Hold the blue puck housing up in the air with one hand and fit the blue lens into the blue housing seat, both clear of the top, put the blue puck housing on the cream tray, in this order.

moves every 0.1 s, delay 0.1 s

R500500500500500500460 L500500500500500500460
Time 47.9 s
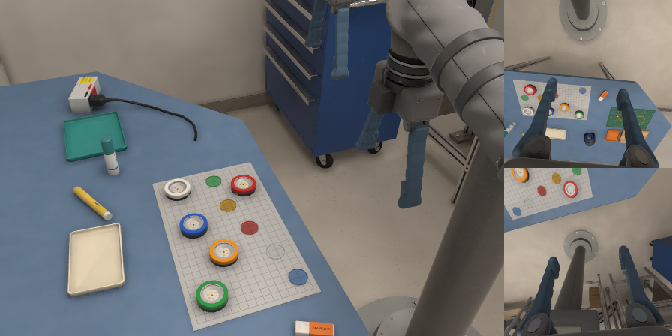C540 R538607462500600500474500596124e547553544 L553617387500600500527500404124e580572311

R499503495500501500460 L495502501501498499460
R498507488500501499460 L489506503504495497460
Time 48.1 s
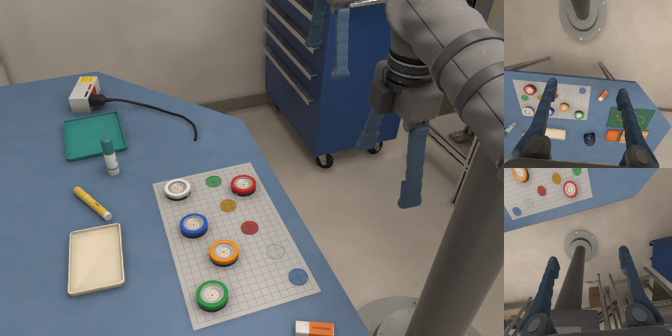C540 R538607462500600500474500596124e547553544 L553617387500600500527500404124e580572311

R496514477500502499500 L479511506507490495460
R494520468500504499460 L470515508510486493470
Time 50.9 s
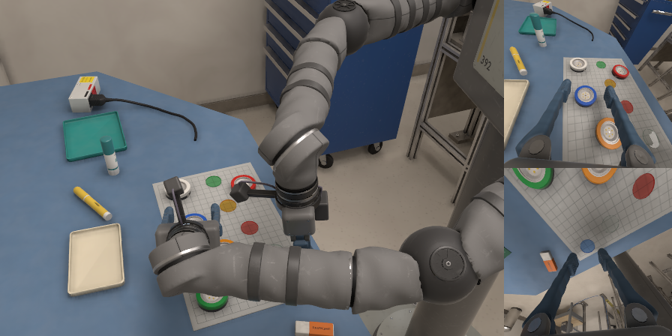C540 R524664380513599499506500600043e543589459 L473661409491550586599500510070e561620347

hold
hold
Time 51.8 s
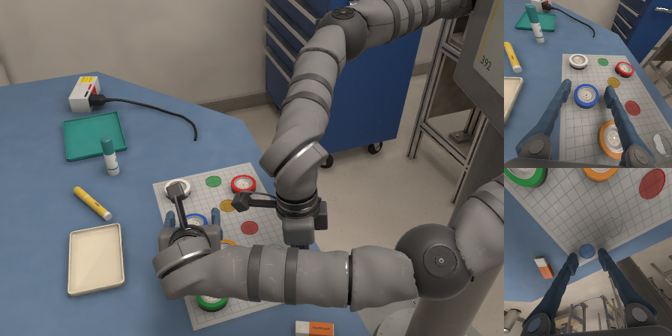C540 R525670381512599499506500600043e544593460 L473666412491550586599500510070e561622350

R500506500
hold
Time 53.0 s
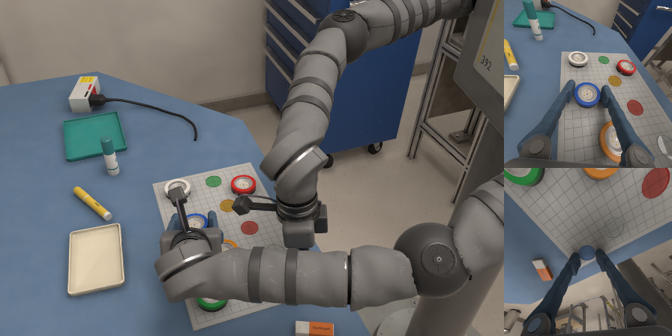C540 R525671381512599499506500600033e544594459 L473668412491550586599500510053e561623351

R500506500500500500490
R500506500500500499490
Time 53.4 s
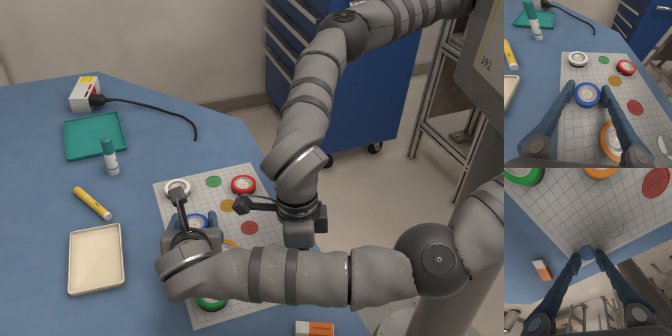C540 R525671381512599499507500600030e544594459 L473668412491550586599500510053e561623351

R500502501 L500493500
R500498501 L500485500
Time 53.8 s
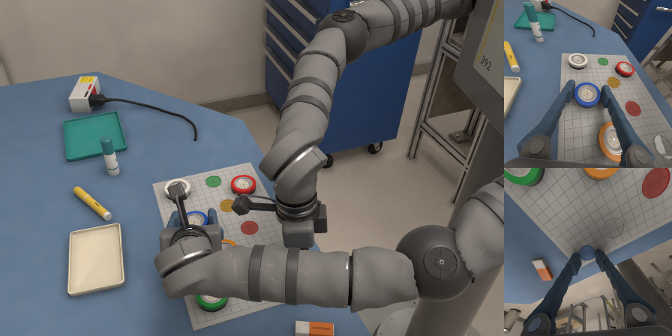C540 R525671381513599499506500600030e544594459 L473665412491550586599500511053e561622349

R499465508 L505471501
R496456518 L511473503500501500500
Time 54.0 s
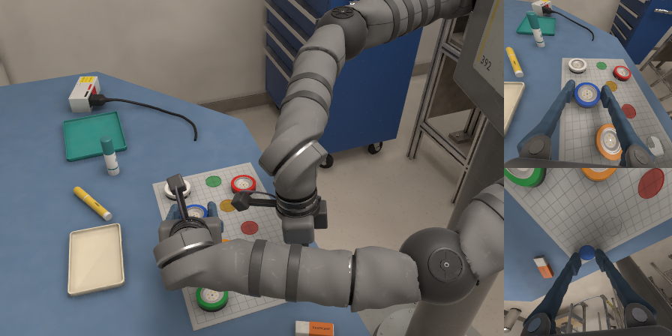C540 R525668381513599499507500600030e543593460 L473661412491550586599500511053e562621347

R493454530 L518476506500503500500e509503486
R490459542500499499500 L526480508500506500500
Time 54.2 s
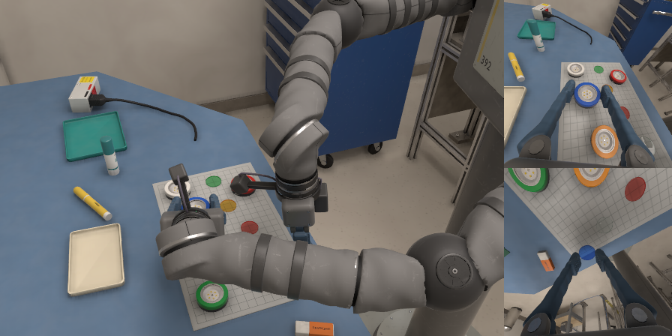C540 R524660384512599499507500600031e541588463 L475656413491550586599500510053e563621345

R488465550e482480552 L533486510501507500500
R486469556500498499500 L536492511501508499500
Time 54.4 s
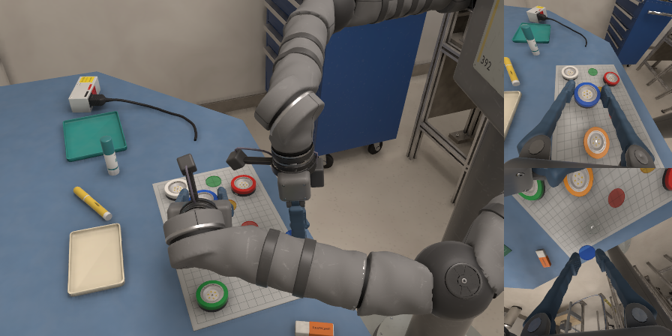C540 R522653392512599499506501600031e538583470 L479653414494551586600501507053e565622342

R484472558 L537496512501508499500
R480473558501498499500 L533497510501507499500
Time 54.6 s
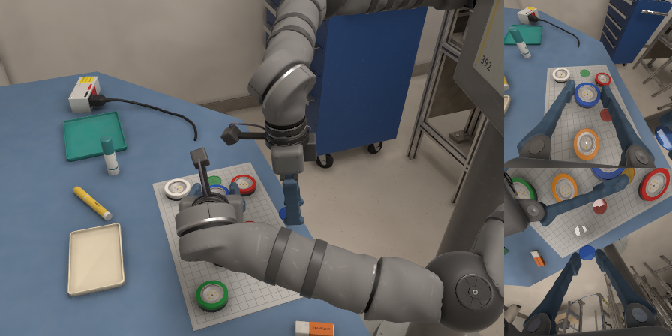C540 R520648401512599498505501600030e535580480 L486652416497550586600501503053e568623339

R474475555 L527498508500506500500
R463481543 L519498505
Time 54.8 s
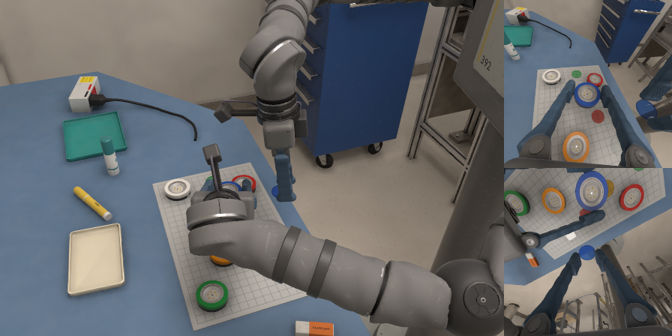C540 R516643411512599498504501600030e533577489 L491651418501550587600500499053e570625337

R450489526501499500500
R450499509
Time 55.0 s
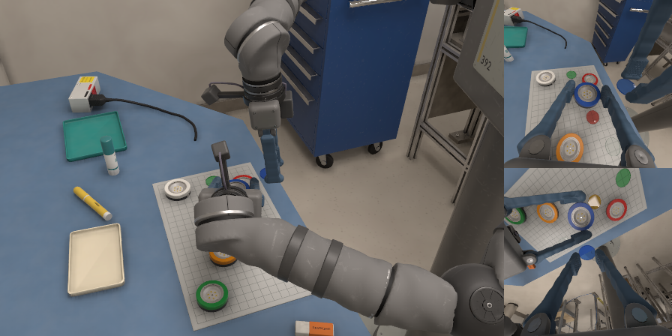C540 R510640418513599499504501600030e532574496 L494651419502550586600500497053e571625336

R461509498
R477515494 L500500500
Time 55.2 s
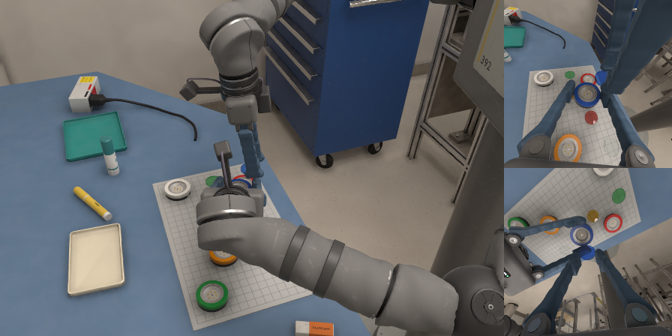C540 R501640419514599499503500600030e533572494 L495651419503550586600500497053e572626335

R489516494
R496513495
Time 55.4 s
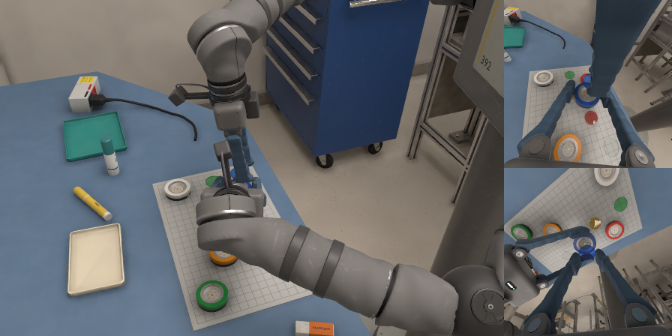C540 R498643418513599499503500600030e533573490 L495651419503550587600500497053e572626335

hold
hold
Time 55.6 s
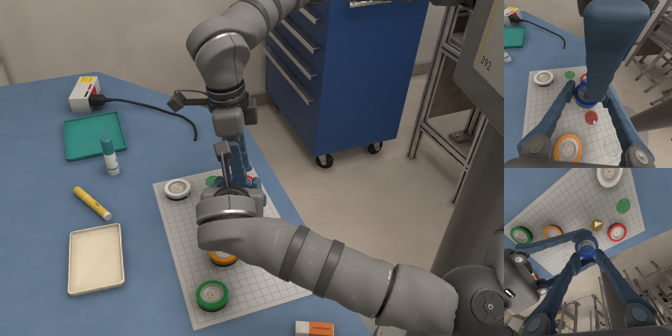C540 R497645417513599500503500600030e533575488 L495651419503550587600500497053e572626335

hold
hold
R501505500
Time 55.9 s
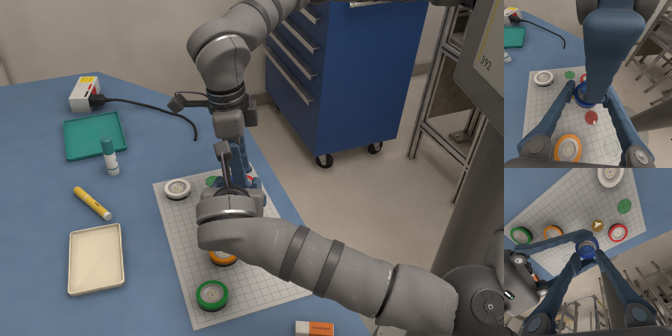C540 R497645417513599499503500600030e533575488 L495651419503550587600500497053e572626335

R501509500
R501511500
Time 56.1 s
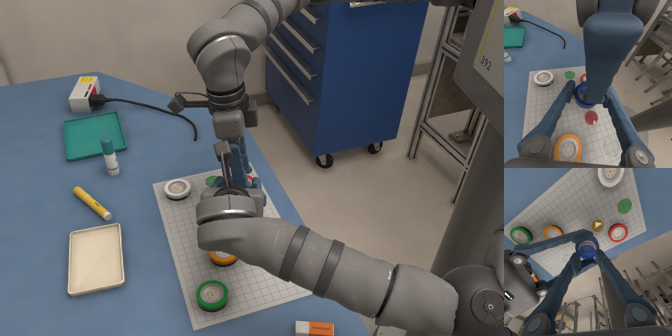C540 R497646417513599499503500600030e533576488 L495651419503550587600500497053e572626335

R500511500
R500508500
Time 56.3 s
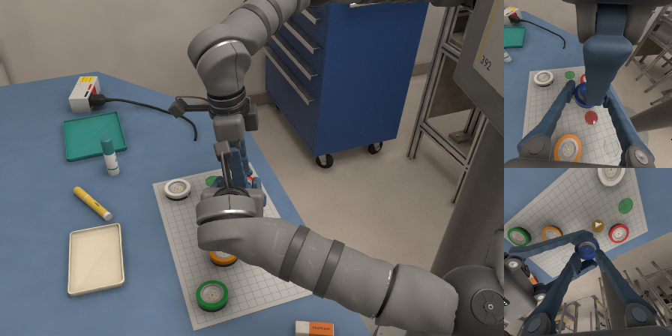C540 R497648417513599500503500600030e533577488 L495651419503550587600500497053e572626335

R500506500
hold
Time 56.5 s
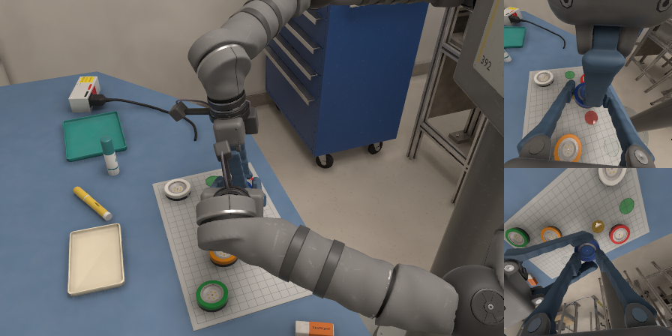C540 R497649417513599499503500600030e533578488 L495651419503550587600500497053e572626335

hold
hold
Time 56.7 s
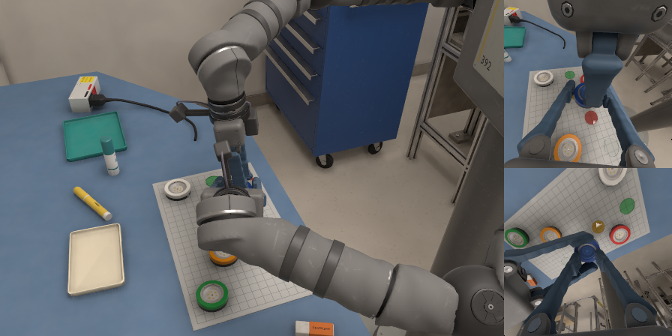C540 R497650417513599499503500600030e533578488 L495651419503550587600500497053e572626335

hold
R500500500500500500510
R500500500500500500508
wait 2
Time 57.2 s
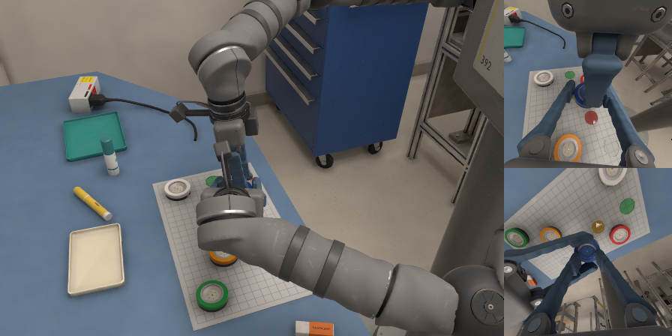C540 R497650417513599499503500600030e533578488 L495651419503550587600500497053e572626335

hold
hold
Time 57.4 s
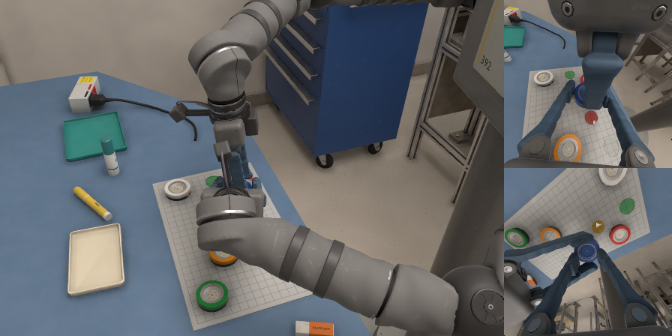C540 R497650417513599499503500600038e533578488 L495651419503550586600500497053e572626335

R500499500
R500496500
R500494500
Re500501500
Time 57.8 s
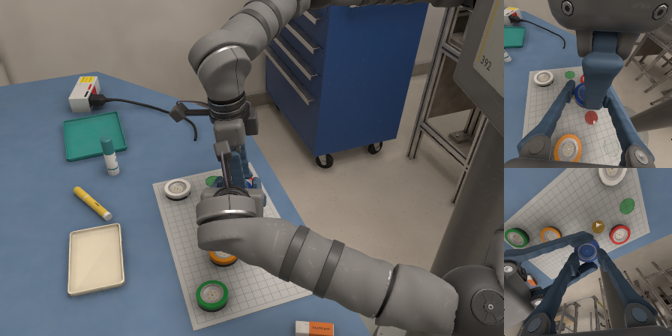C540 R497649417513599499503500600038e533578488 L495651419503550587600500497053e572626335

hold
hold
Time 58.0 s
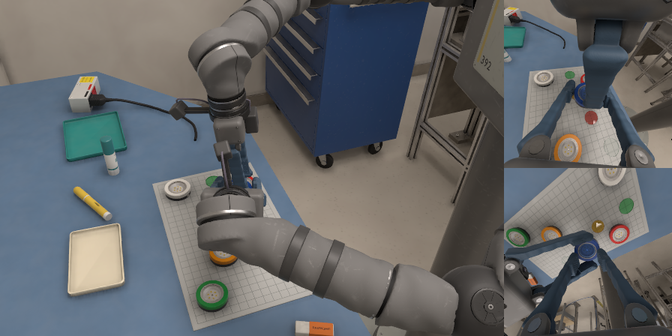C540 R497649417513599499503500600038e533577488 L495651419503550587600500497053e572626335

hold
hold
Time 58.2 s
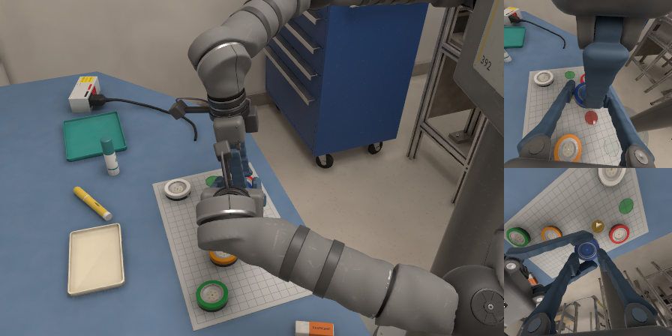C540 R497648417513599499503500600038e533578488 L495651419503550587600500497053e572626335

R500500500500500500476
hold
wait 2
